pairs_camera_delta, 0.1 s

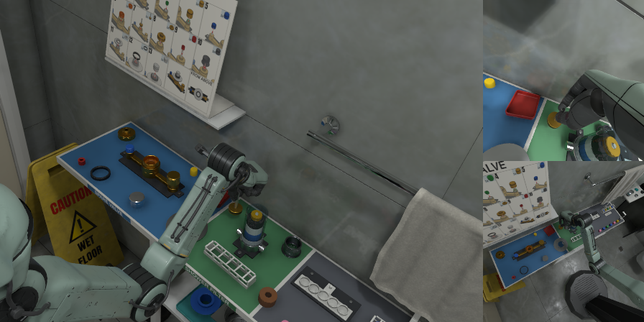R -10 93 1281, -24 65 72, 73 -37 57, 0, tips 19 44 149, 22 67 150, 8 52 80, -14 49 71. Camera 988, 12 -76 -64

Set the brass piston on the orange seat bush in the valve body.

position x=-43 y=-30 z=-5 rotation rx=+0.0 ry=-0.4 rz=-0.3 thumb thumb_x=+1 thumb_y=+15 thumb_z=-5 index index_x=+2 index_y=-16 index_z=-6 middle middle_x=+0 middle_y=+0 middle_z=-3 ring ring_x=+0 ring_y=+0 ring_z=-2
